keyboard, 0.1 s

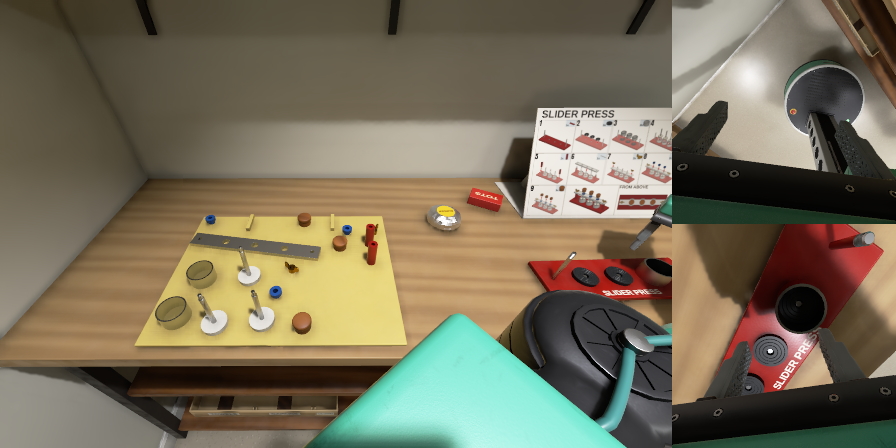R 690 443 402, 1 100 1, 66 0 -75, 69. L -461 201 -59, 0 100 0, 80 1 61, 110. Base. Head -37 42. Camera 530, 0 66 75, 100 0 0

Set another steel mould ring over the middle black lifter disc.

R> a23 r5 w2 q1 z4
